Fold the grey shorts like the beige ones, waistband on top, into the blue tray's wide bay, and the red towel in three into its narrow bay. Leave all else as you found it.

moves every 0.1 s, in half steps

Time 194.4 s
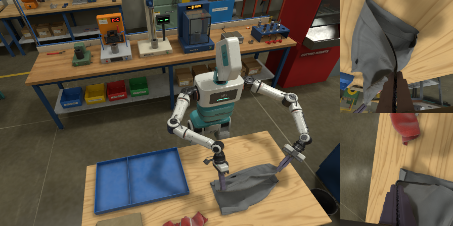C544 R569799389513584447480555581003e498742468 L665813425438564454574526438004e704751529

R505520479494500499500 L503514486
hold
L502498500500498500500
hold
hold
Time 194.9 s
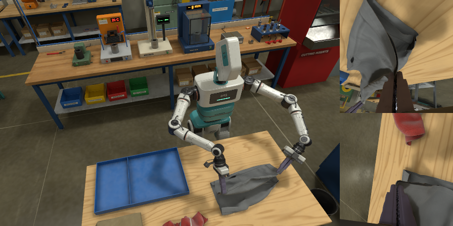C544 R569802386514582445480557580003e499744468 L666814423439564453576530442004e703752527

hold
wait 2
R499498504 L500498502500502498500
R495488521506500501500 L496492516497508497500
R490478539512500503500 L492486533491512496500
R490474549514500503500 L492486541487514493500
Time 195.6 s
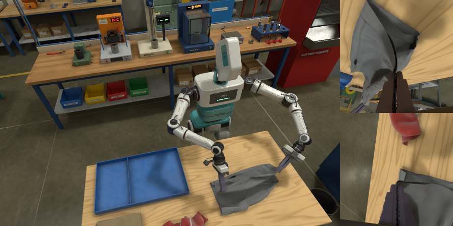C544 R568800390513585449480553582003e498742468 L665813426438564454574526438004e705751530

R490476551514500503500 L492484539487516493500
R488478550514500503500 L491486537489516495500
R488480550513500505500 L490488539489516495500
R488480550513500505500 L490490541489516493500
R488482550514500503500 L490490539489516493500
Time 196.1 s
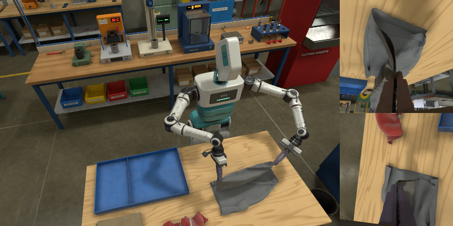C544 R565794405510591459478542588003e493738470 L662810437436563456565514425004e710750540

R488486550514500503500 L491492537489516495500
R488488550514500503500 L490494539489516495500
R488492550516500504500 L490496541489516493500
R488494550516500504500e490486506 L490498539489514493500
R487494552516500504500 L490500539489514495500e510492527
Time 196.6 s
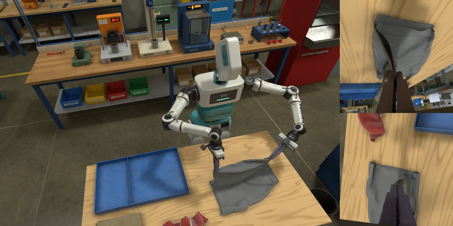C544 R562791418508595471477530593003e490735472 L660808448434562458554501416003e713749549

R485496552515500506500 L490500539487516495500e509496531
R487496552516500504500 L492498539487516495500e507500529
R487498552516500504500 L492500539489514493500
R487498552516500504500 L490500539489514493500
R487498554516500504500 L490500539487516495500
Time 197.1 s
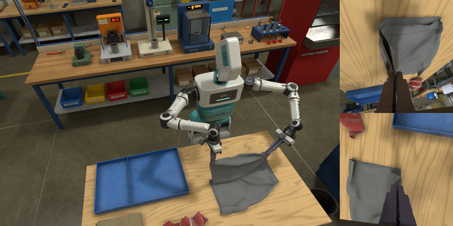C544 R558790433504599484476516596003e487734473 L657808458432561460542488410004e716748557

R487498554516500504500 L490500539487516495500
R487498554515500506500 L490500539487514493500
R487498554517500504500 L490500539487514493500
R488500550516500504500 L493500537489514495500
R490500531510500502500 L496500524
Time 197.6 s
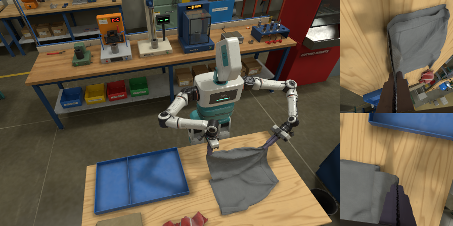C544 R554789447501600498476502597003e484734474 L655808469430561462528475407004e717748566

R498500510 L498500508498502500500
hold
hold
hold
hold
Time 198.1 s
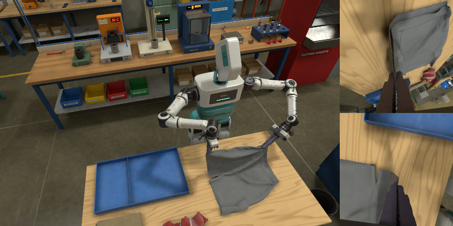C544 R554789449500600500476500597003e484734475 L654808470430560462527474407004e717748566

hold
hold
hold
hold
hold
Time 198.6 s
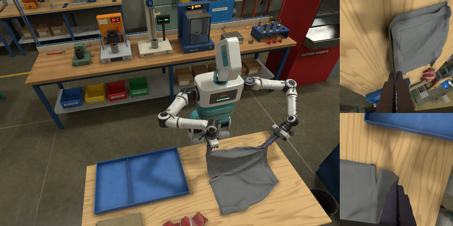C544 R554789449500600500476500597003e484734475 L654808470430560462527474407004e717748566

hold
hold
R502508482496500501500 L505508481508492502500
R507514463492500500500 L509518463517484506500
R511518455492500498500 L511522455518480509500
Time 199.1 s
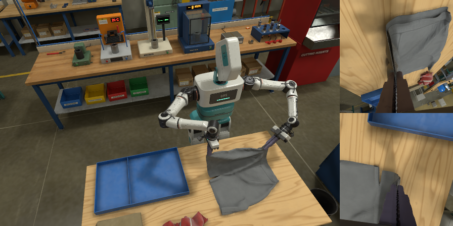C544 R555791445500600497476503597003e485735474 L655810466430561462533481408004e716749563

R511520455490500498500 L511520457518478511500
R509520457488500497500 L510518461518478509500
R511520457488500497500 L509518463518478509500e494502468
R510520459488500497500 L509518465517480508500e494496468
R508522459488502497500 L510518467517480508500e494504476
